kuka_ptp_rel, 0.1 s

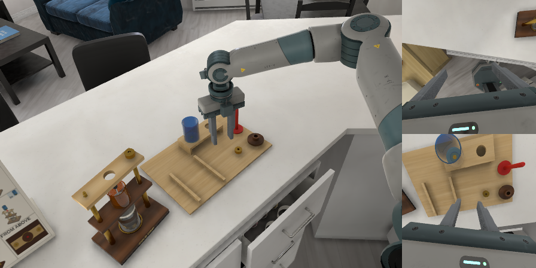R joints 111 63 -121 96 -81 76 65, 588 -469 128, 0 1 -100, -57 -82 0, 46. L joints 109 46 -96 103 105 -94 57, 590 259 276, 0 0 -100, 0 -100 0, 128. Torso joints 799. Base. Camera 230 130 829, 43 -58 -70, -84 -54 -7

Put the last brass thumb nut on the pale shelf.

R: PTP_REL {A1 -1.10, A2 0.88, A3 -0.83, A4 -0.88, A5 -0.58, A6 -1.61, A7 -4.12}
